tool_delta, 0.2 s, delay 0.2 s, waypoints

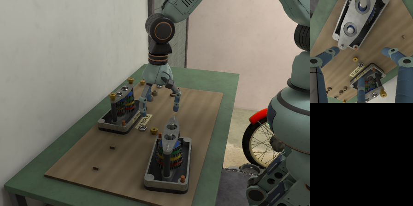R 0 410 788, -5 100 1, -99 -5 14, 108, tips 0 -64 147, 52 30 147, -53 31 147. Base. Camera 1353, 0 45 89, 100 1 0

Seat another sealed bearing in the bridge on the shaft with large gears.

R472517505494499504487t500507500i494496500m506496500 B500500500
